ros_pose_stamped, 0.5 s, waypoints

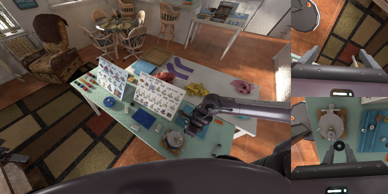R 302 -296 219, 1 -1 -100, 75 -67 1, 28. L 273 536 356, 0 0 -100, 34 94 0, 110. Base. Camera 121 -7 852, 61 -9 -79, -15 -99 0
right_pose: {position: {x: 0.3016, y: -0.2959, z: 0.2193}, orientation: {x: 0.913, y: 0.408, z: 0.004, w: 0.006}}
right_gripper: {position: 0.0281}
left_pose: {position: {x: 0.2735, y: 0.5357, z: 0.3559}, orientation: {x: 0.172, y: 0.985, z: -0.001, w: 0.002}}
left_gripper: {position: 0.1100}
base: {forward: 0.0000, left: 0.0000, turn_left: 0.000}

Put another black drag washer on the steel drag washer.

right_pose: {position: {x: 0.3038, y: -0.2981, z: 0.2182}, orientation: {x: 0.913, y: 0.408, z: 0.004, w: 0.005}}
right_gripper: {position: 0.0243}
left_pose: {position: {x: 0.2759, y: 0.5331, z: 0.3564}, orientation: {x: 0.172, y: 0.985, z: -0.001, w: 0.001}}
base: {forward: -0.0389, left: 0.0221, turn_left: -0.002}
